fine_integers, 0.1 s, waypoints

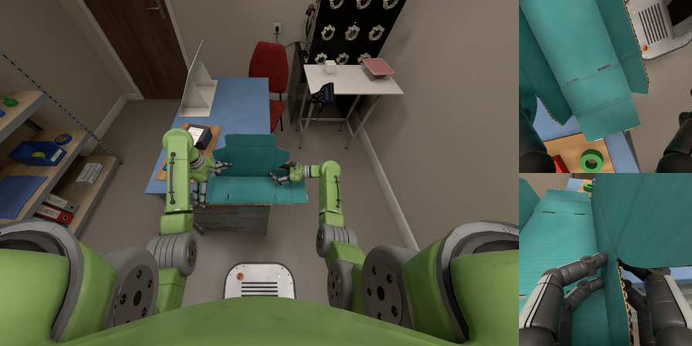R 546 -59 869, 19 90 -39, 98 -14 15, 0, tips 18 -3 141, 18 9 144, -18 5 142, -18 -8 143. L 444 181 941, -4 -24 -97, -91 41 -6, 126, tips 18 100 128, 18 -102 129, -18 -99 131, -18 101 130. Base. Head 0 57. Camera 99 1 1568, 54 0 -84, 0 -100 0
54603,-5852,86887,-15884,-15216,-12076,0,1820,-278,14094,1842,928,14414,-1842,488,14250,-1842,-829,14290,44388,18086,94110,16033,-24917,2643,12610,1845,10025,12811,1842,-10171,12934,-1842,-9917,13066,-1842,10063,12971,0,0,0,16,9984

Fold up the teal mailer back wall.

54541,-5933,86042,-15973,-15198,-11935,0,1817,1487,12929,1842,-2856,11636,-1842,-2800,11754,-1842,2845,11744,44392,22550,93871,19290,-21955,3134,12610,1845,9992,12850,1842,-10092,12966,-1842,-10160,12888,-1842,10037,12967,14,-47,3,-64,9977
